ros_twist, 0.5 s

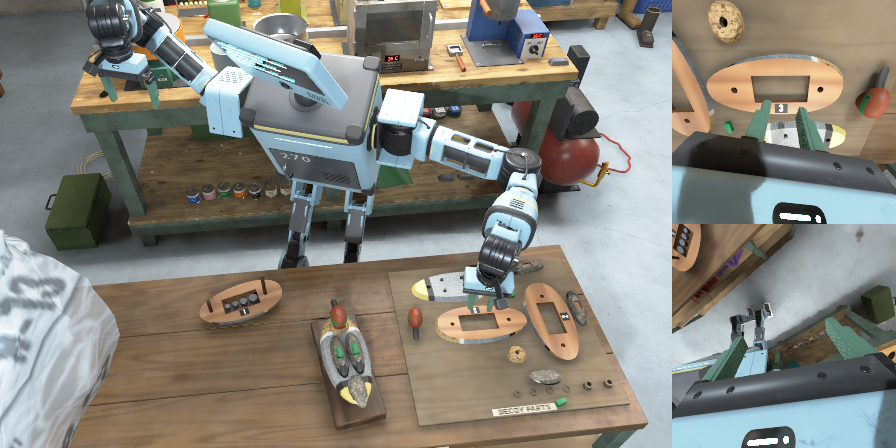R 308 -392 444, 0 0 -100, 0 -100 0, 110. L 444 542 87, -1 -1 -100, 12 -99 1, 36. Base. Camera 1264 416 1221, -65 -19 -74, -27 96 -1

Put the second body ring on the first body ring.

right_twist: {linear: {x: 0.000, y: 0.000, z: 0.000}, angular: {x: 0.00, y: 0.00, z: 0.00}}
right_gripper: {position: 0.110}
left_twist: {linear: {x: -0.031, y: 0.229, z: -0.030}, angular: {x: 0.01, y: 0.00, z: 0.35}}
left_gripper: {position: 0.036}
cmd_vel: {linear: {x: 0.000, y: 0.000}, angular: {z: 0.000}}
